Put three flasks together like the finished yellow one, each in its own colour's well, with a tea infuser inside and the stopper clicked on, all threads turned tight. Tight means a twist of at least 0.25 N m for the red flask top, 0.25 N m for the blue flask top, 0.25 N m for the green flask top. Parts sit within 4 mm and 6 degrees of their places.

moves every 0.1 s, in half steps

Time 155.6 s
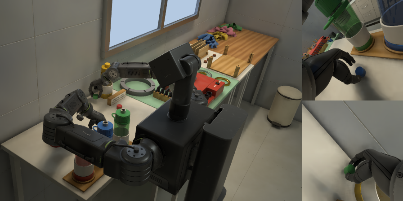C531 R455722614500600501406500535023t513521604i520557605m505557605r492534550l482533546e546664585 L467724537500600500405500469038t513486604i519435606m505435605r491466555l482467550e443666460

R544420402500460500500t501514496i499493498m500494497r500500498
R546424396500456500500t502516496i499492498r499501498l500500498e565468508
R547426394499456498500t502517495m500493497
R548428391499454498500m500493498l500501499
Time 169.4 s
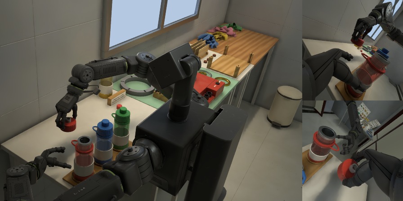C531 R444687500500600501451500413055t513505605i520573605m505573605r492535548l482535543e513646565 L447704468585530543545500411081t513508604i520413605m506414605r492466556l482467550e454670367

R576422409500486500500m500492499r499501499e501448482
R577430407498484501500e497452477
R576452409497484499500e494460476
R569476419497486499500e489472476
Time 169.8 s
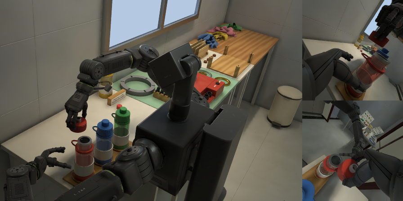C531 R456675484499600501459500409055t513505605i520573605m505573605r491535547l482535543e513637562 L447705468585530543545500411081t513508604i520413605m506414605r492466556l482467550e454670367

R551508442
R528528465499494498500
R514526487
hold
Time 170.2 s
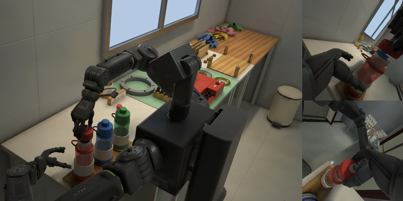C531 R462678476500600500463500407055t513505605i520573605m505573605r491535547l482535543e511636560 L447705468585530543545500411081t513508604i520413605m506414605r492466556l482467550e454670367

R504504500
hold
hold
R502506499t501523497i498487499m500490498r500501500 L519500509
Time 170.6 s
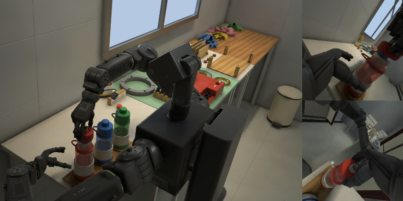C531 R463679476500600500463500407055t513505605i520573605m505573605r491535547l482535543e511637560 L447705468585531543545500411081t513508604i520413605m506414605r492466556l482467550e454670367

R504514498t502531495i498484499m500486498 L538500521
R504530498t502532494i498483498 L559500530
R504538500i499482498m500485497 L570498535
R503534501 L564498531
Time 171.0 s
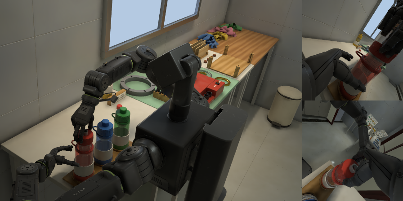C531 R463683476501600500463500407054t513506605i520573605m505573605r491536547l482535543e510639560 L455705472585531543545500411081t513508604i520413605m506414605r492466556l482467550e454671367

R503522501 L547498523t500496500i500503500m500503500
L528498514t500490500i500508500m500509500
R502504499 Lt500487500i500512500m500512500
Lt500488500i500512500m500512500
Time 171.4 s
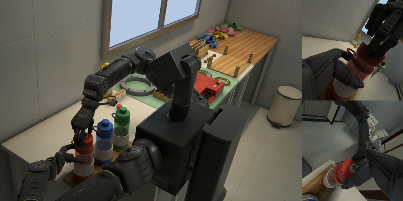C531 R463686476500600500463500407054t512506605i520573605m505573605r491536547l482535543e510640560 L461705475585531543545500411066t512500604i520422605m506422605r492466556l482467550e454672367

R503500501 Lt500497501i500499500m499500500
Lt501485501i500503501m499503500r500500498l500500499
Lt502473499i499510501m500509499l500500498
L503500501t502468497i499514501m500513499r500500497l501500498
Li499514500m500514498l501500498
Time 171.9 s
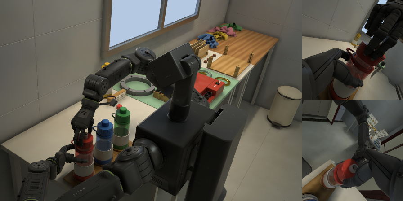C531 R463686476500600500463500407054t512506605i521572605m505573605r491536547l482535543e510640560 L461705475585530543545500411062t512497605i520423606m505423605r492466553l482467548e454672367

Lt502469496i499516500m500515498r500500498l501500498
Lr500500498l500500498
L505500502i499515500r500500498l500500498
R503500501501506502500
R503500501501530502500t503533493 L506500504r500500498l500500498
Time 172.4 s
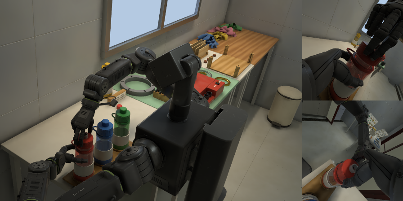C531 R463686476500600500461500408054t512505605i521572605m505573605r491536547l482535543e510640560 L461705475585530543545500411061t513497605i520423606m506424605r492467550l482467545e454672367

R503500501500560500500e523430488
R502500499500594500500
R504500498498616501500 L505498502r500499498l500499499
R504500498498630501500
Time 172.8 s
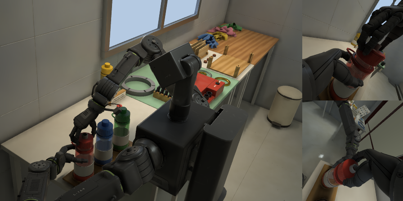C531 R463687476501600501418501443054t512505604i521572605m505573605r491536547l482535543e514625556 L461705475585530543545500411061t512498605i520423606m506424605r492466548l482466544e454672368

R502500499498636501500
R500500500499638503500
R500500500501638502500t505533494m500486498 Lt502468496r499499499l500499499
R502500499501638502500e460482384
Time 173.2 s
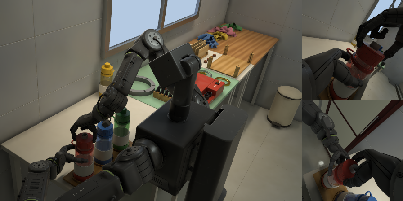C531 R462687476500600499402501521054t511505604i521572605m505573605r491536547l482535543e513612539 L461705475585530543545500411061t512497605i520423606m506424605r492465547l482465543e454672368

R503500501501636502500
R504500500502622499500e479484383
R504500498502600499500t504526497i498487500m500489499e500472386
R505500498502566499500t501509500i499496500m500496500
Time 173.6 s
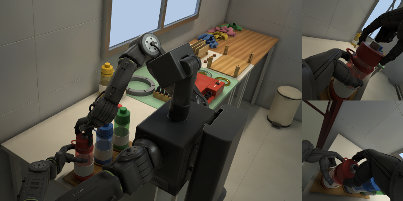C531 R462687476500600500439500579055t511505604i520572605m505573605r491536547l482535543e509609519 L461705475585530543545500411061t512497605i520423606m506424605r491465547l482465543e454672368

Rt500499500i500501500m500501500e506488454
Rt500499500
R503500501500496500500t501498500i500501500m500501500
R504500500500476500500t501498500i500502500m500502500e493508525
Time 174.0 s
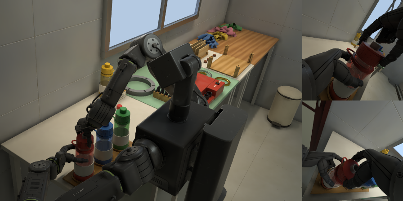C531 R462687476500600500444499583059t511503604i520574605m505575605r491536547l482535543e510607514 L461705475585530543545500411061t512497605i520423606m506424605r491465547l482465543e454672368

R504500500500452500500t501494500i500505500m500505500r500499501l500500501e491516554
R503500501499418498500t501495500i500506500m500507500r500499504l500499503e489530594
R503500501499390498500t501497500i500503500m500504500e492548624
R503498501500374500500t501501500m500499500l501498503
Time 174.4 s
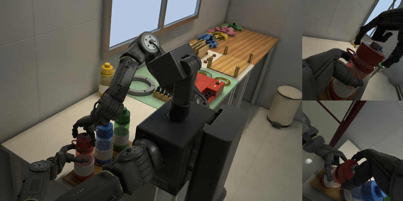C531 R463687476501600500411501545070t512498604i520580605m505581605r491535551l482534546e508611528 L461705475585530543545500411061t513497605i520423606m506424605r491465547l482465543e454672368

R503498503499368503500m500498500r500498503l501499503
R503498503498366501500r500499504l501499502
R504500500498366501500r500499503
R503498501498366501500l500500501
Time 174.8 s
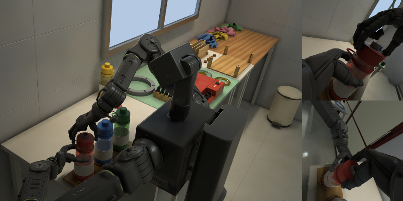C531 R463687476501600501406501467067t512499604i520579605m505580605r492534555l482532549e512622550 L461705476585531543545500411061t513497605i520423606m506424605r491465547l482465543e454672368

R501498502498366501500r500500501l500500501 L503500501
R499498503498368501500
R500498500498370501500l500500501
R500498500496388502500
